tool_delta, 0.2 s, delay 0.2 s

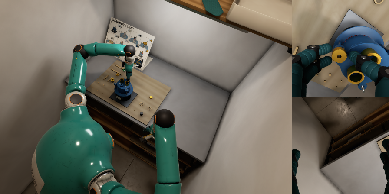R 123 787 295, 0 100 0, -49 0 87, 126, tips 0 -75 146, 12 74 147, -12 74 147. L -19 959 832, 0 100 0, -3 0 -100, 26, tips 0 22 146, 12 -21 146, -12 -21 147. Base. Camera 1145, 9 82 57, 99 -11 0

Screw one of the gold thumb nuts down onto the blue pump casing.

R500500500 L502499500500500395499t500500500i500501500m500500500 B500500500
